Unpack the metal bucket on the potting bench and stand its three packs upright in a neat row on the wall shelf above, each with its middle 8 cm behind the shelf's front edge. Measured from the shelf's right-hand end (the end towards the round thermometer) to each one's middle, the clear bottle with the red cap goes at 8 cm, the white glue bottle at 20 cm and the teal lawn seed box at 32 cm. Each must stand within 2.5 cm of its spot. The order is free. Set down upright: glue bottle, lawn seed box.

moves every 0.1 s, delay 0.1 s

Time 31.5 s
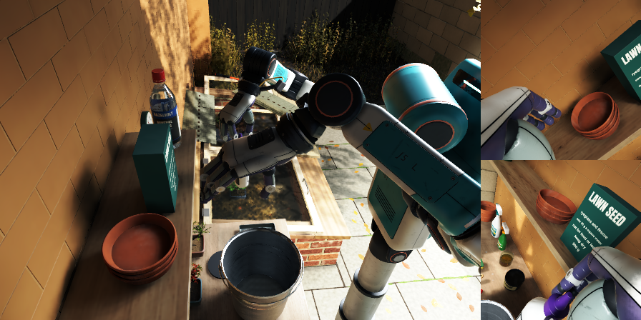C538 R500622431510598485416500445022t515527622i521565623m504565622r488559619l472561608e548619514 L501592349479598498597521508089t515505622i521401620m504400623r488400620l472401600e592583300

R477469504500519501500e496476485
R472471503501519500500e495474481
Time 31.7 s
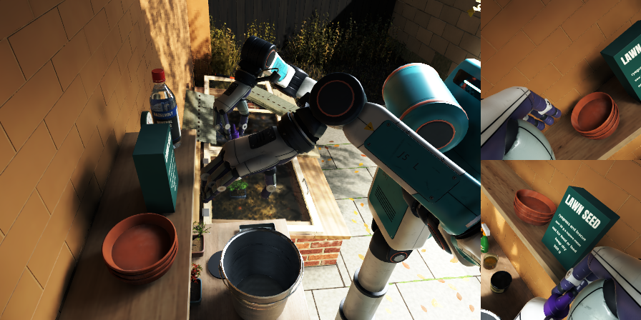C538 R497616432508598484411500454022t515527622i521565623m504565622r488559619l472561608e547617512 L501592349479598498597521508089t515505622i521401620m504400623r488400620l472401600e592583300

R466473502501519500500
R460475501500518501500
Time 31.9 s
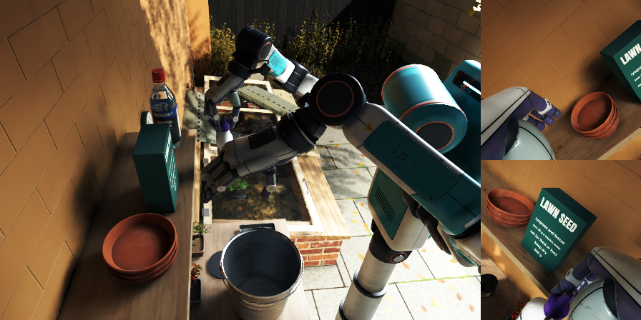C538 R490610433506598484405501468022t515527622i521565623m504565622r488559619l472561608e546611508 L501592349479598498597521508089t515505622i521401620m504400623r488400620l472401600e592583301

R454482501500516501500
R449489500500514501500
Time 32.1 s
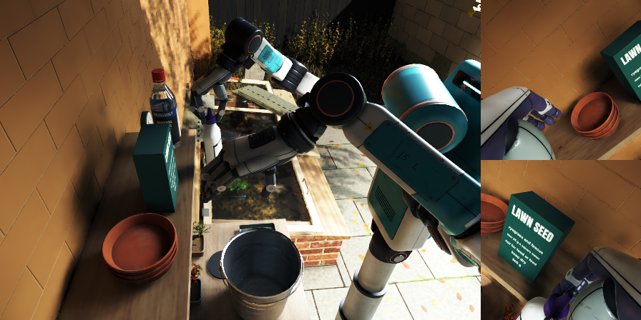C538 R480605433504598483402501481022t515527622i521565623m504564622r488559619l472561608e544606502 L501592349479598498597521508089t515505622i521401620m504400623r488400620l472401600e592583301

R448496499500509501500
R448500499
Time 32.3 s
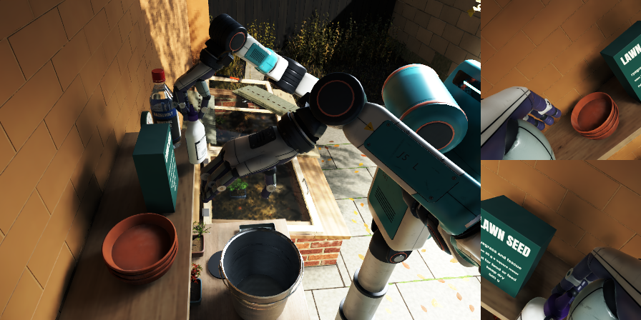C538 R465603432502598482400501492022t515527622i521565623m504565622r488559619l472561608e539603489 L501592349479598498597521508089t515505622i521401620m504400623r488400620l472401600e592583301

R455506499
R464510499
